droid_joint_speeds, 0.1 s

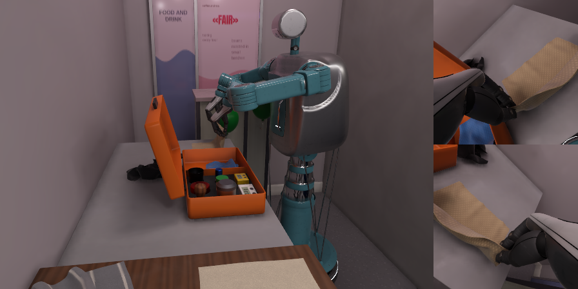R joints 59 60 -60 136 53 -90 69, 390 -217 919, -24 4 -97, 97 0 -24, 0, tips 14 41 125, 22 50 126, 4 50 126. L joints 88 15 -93 116 56 -92 102, 390 -9 918, -24 -4 -97, -97 0 24, 0, tips 15 -38 125, 22 -49 125, 5 -47 125. Torso joints 293. Base. Camera 620 1407 1340, -13 -94 -31, -99 14 0

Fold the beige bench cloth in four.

[0.03, -0.06, 0.00, -0.15, 0.09, 0.00, -0.08, 1.00, 0.000, 0.000, 0.000, 0.000, 0.000, 0.000, 0.000, 0.000, 0.000, -0.01, 0.01, 0.02, -0.13, 0.08, 0.06, -0.13, 1.00, 0.000, 0.000, 0.000, 0.000, 0.000, 0.000, 0.000, 0.000, 0.000, 0.000, 0.000, 0.000, 0.00]
